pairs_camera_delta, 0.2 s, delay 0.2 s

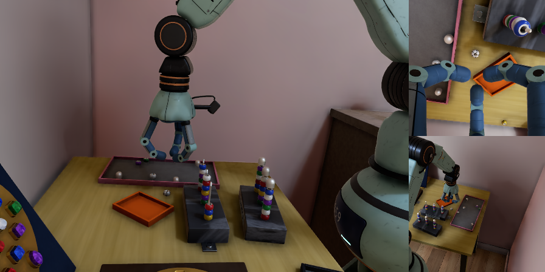R -73 49 647, -8 95 29, -22 27 -94, 19, tips 0 -17 133, 15 9 133, -15 9 133. Base. Camera 1150, 9 -95 -29

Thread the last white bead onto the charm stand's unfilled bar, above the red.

position x=-45 y=+23 z=+73 rotation rx=+0.9 ry=-5.9 rz=-1.4 grip=+1 index index_x=+0 index_y=+0 index_z=+0 middle middle_x=+1 middle_y=+0 middle_z=+0 | base forward=+0 left=+0 turn_left=+0.0
